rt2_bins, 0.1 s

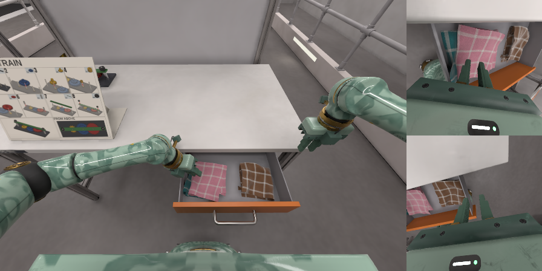R 424 -344 931, -1 -2 -100, -1 -100 2, 24. L 393 28 795, 0 -54 -84, -25 -82 52, 18. Base. Head 0 52. Camera 149 0 1347, 62 0 -79, 0 -100 0

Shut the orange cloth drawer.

0 128 128 128 128 128 128 200 128 130 132 128 128 128 214 128 128 128 128 128
